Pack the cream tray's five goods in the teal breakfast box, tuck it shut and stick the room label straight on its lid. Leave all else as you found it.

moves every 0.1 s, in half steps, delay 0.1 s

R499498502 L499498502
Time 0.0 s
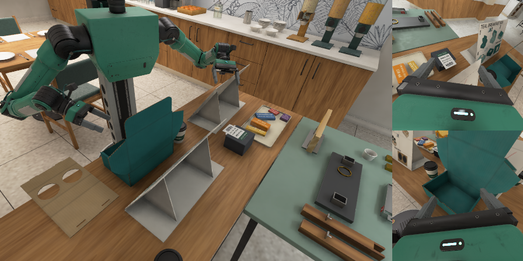C539 R423640420589546498511475404110e303658462 L549624496511546412402488481110e522645622

R499494502 L499494502
R499484502e500486500 L499484502e500484500
R499470502e500468503 L499468502e499470502
R497456500e500456500 L499456502e500456500
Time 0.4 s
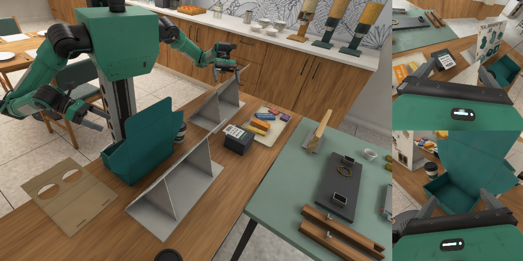C539 R423637420589546498511475404110e303657462 L549622496511546412402488481110e522643622

R497446500e501454493 L499446502e506452500
R499444502e501454490 L497444500e507452498
R499450502e501456496 L497450500e504454498
R499458502e499458502 L499456502e500458500
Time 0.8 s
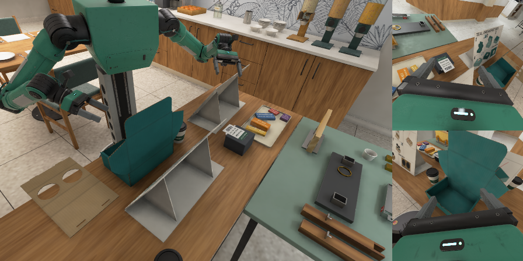C539 R423627420589546498511475404110e303647461 L549611496511546412402488481110e523634621

R499456502e500458500 L499456502e500458500
R499458502e499458502 L497458503e499458502
R499458502e500458503 L499458502e499458502
R497456500e499456502 L499456502e500458500
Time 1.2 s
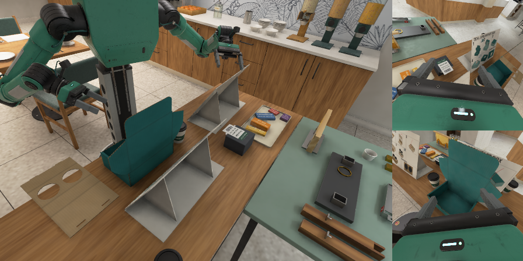C539 R423618420589546498511475404110e303638461 L549602496511546412402488481110e523624622

R497456500e499456502 L499456502e500458500
R499466502e499460507 L497464500e494462500
R499478502e501470511 L497478500e493472502
Re500488506 L497492503
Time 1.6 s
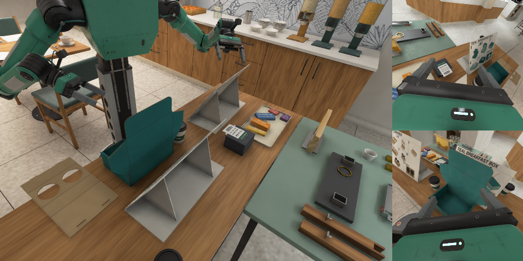C539 R423610420589546498511475404110e303629461 L549594496511546412402488481110e522616621

hold
R499498502 L499496502
hold
hold
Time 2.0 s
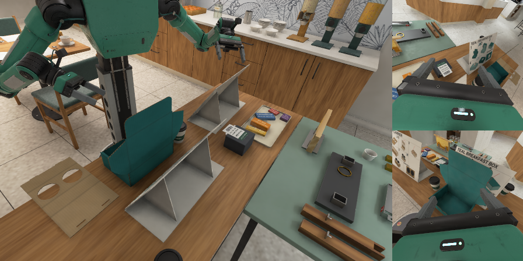C539 R423610419589546498511475404110e303627462 L549594496511546412402488481110e521614622

B499501497
B494505488
B488511474
B481517459
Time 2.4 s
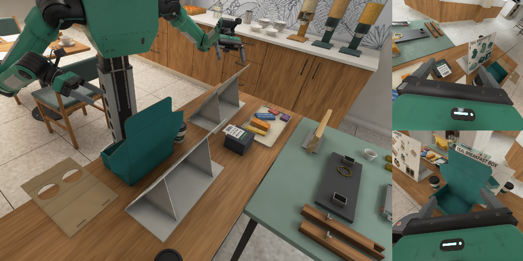C539 R420610420589546496509475404110e302627465 L548594494509546412402488484110e523614621

B476523446
B472527436
B469530430
B468532426
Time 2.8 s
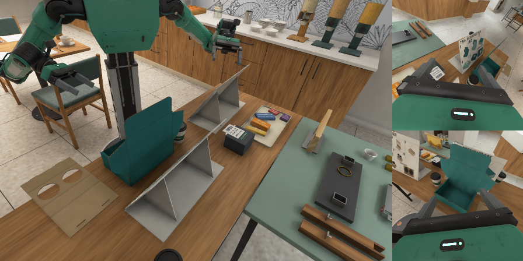C539 R403609435587546482493475404110e294627494 L541593486495546411401488500110e535614616

B468533426
B469531429
B471528435
B476523444
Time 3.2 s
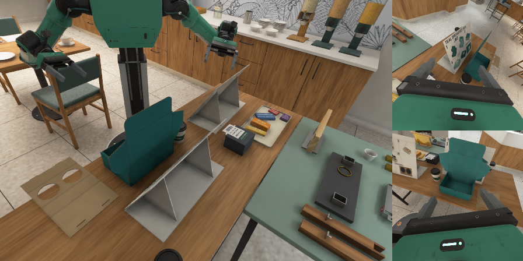C539 R385609457581546464473475407110e291627538 L531594478476546415403488521110e553614606

B481518456
B487512471
B493506486
hold
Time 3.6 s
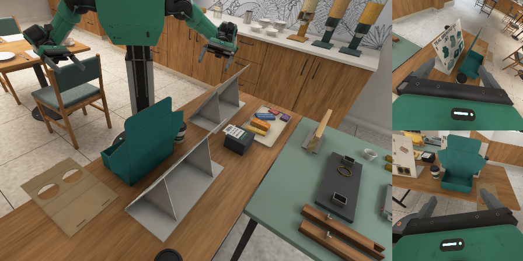C539 R377609470576546455462475411110e293627565 L525594474466546418406488532110e562614597

hold
hold
hold
hold
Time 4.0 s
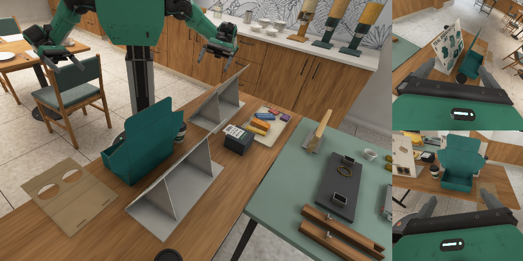C539 R376610470576546455462475411110e293627566 L524594473466546418406488532110e562614597

L523508497517500497500
L546516487534498493490
L565520481549496490500
L575522481557494489485
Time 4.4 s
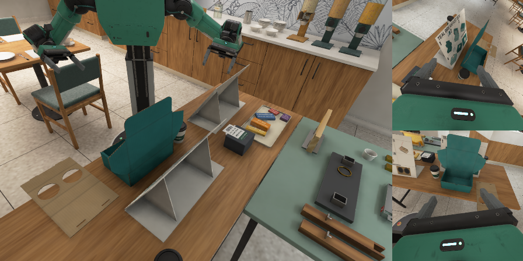C539 R376609470576546454462475411110e293627566 L530596472469560426405486529100e568607594

L576518489556490487500
L566514495548488487500
L562518507541484488488
L566530518535476491500
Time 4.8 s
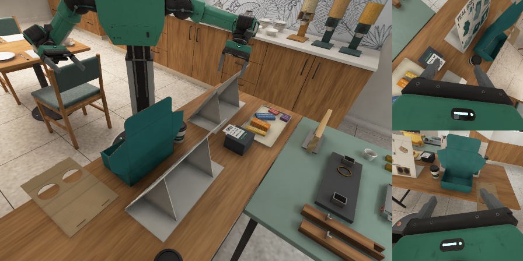C539 R377609470576546455462475411110e293627566 L546601469479586453403485517077e583577583

L568544528526470491497
L563556533518468493500
L561568539511466496500
L568584547507462495500
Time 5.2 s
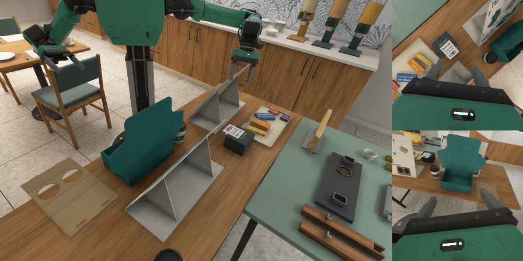C539 R377609470577546455462475411110e293627566 L560611474492594466401489493072e584568583

L575596552503458495500
L575600552503456495500
L575602552503458495500
L573602550504460493500
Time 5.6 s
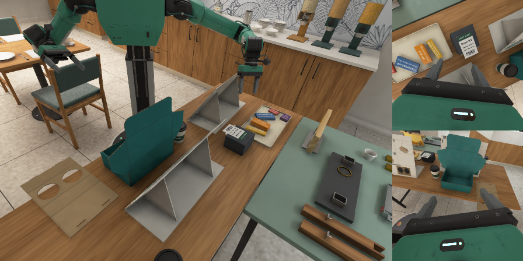C539 R377609470576546455462475411110e293627566 L575631484504595469407492464072e578589592

L573604550502460492500
L573602550501460494500e471538531
L573602550503460495500
L572600549503462495500
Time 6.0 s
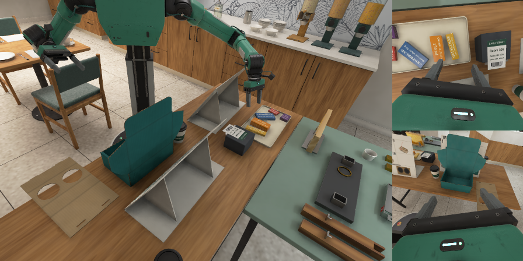C539 R377609470576546455462475411110e293627566 L591653494516595474421496439072e571598600

L563590543501466494500
L548570534501474496500
L530544523500482498500
L514520511
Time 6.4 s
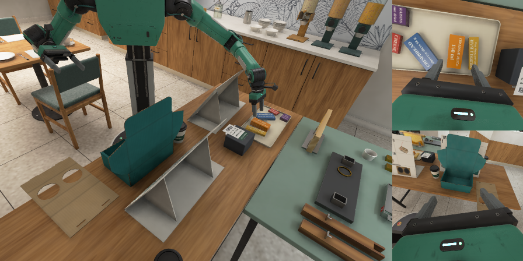C539 R377609470576546455462475411110e293627566 L603671502523595480436500423072e567605602

hold
L497500504
hold
hold
L514520493500500500491
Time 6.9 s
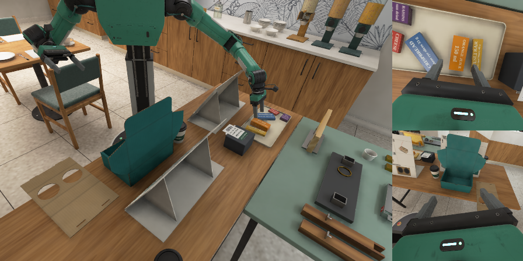C539 R377609470576546455462475411110e294627566 L604672503524595481438500421072e566606602

L528542483500500500488
L526556481
L517566487
L510572492
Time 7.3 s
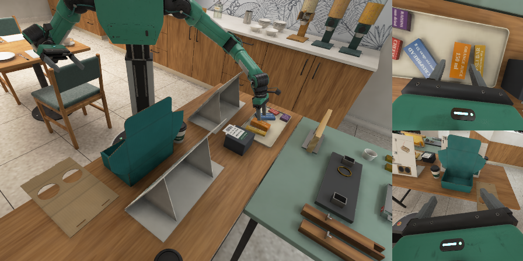C539 R375609472577545455462474411110e294627566 L610677501526594480438500421060e567608597

L505504495502500502500 B500500500
hold
hold
hold
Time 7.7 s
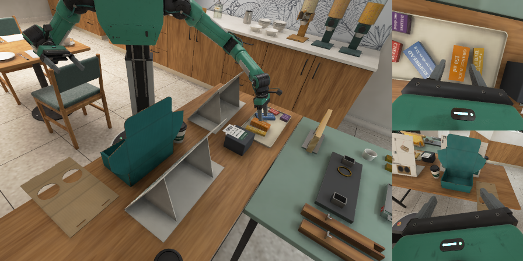C539 R376610470577545455462475411110e294627566 L610675499526594480438500421060e567608596

hold
L507506497500500500500e506490499
Le512480500
Le514476501
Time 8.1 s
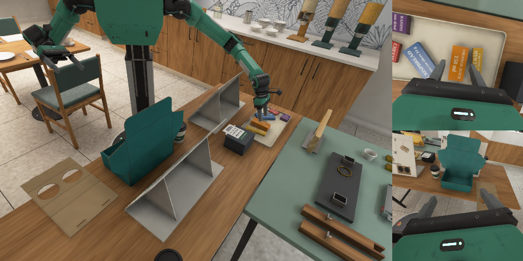C539 R376610470577545455462475411110e294627566 L611675498527594479438500421060e567607596

hold
hold
hold
hold
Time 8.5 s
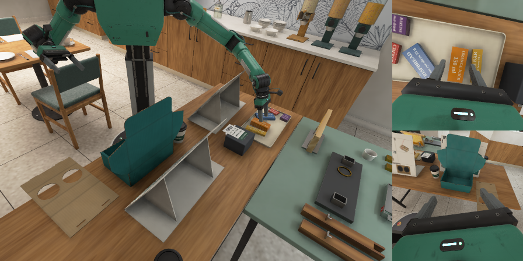C539 R376610470577545455462475411110e293627566 L611675498526594479438500421060e569604596

hold
L504502501500500500500
Le515476497
Le532444494
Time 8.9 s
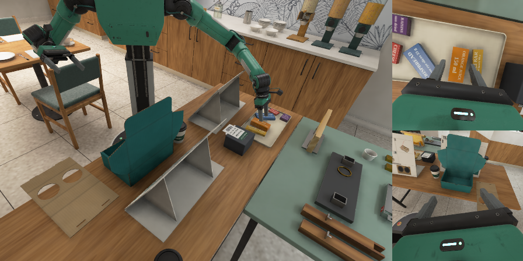C539 R376609470577546455462475411110e294627566 L611675498527594479438500421060e569604596

Le539424488
L498496500e539420482
Le536420475
Le530426474
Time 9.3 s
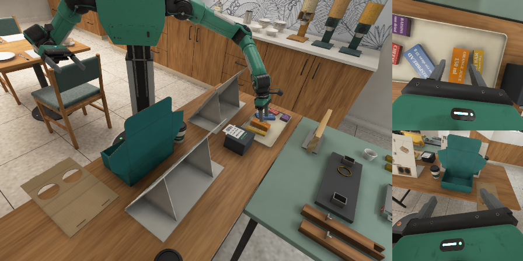C539 R377609470577546455462475411110e294627566 L612676498527594480438500421060e577590594

R498500502 Le524432472
Le518444473
Le514454474
Le511462478
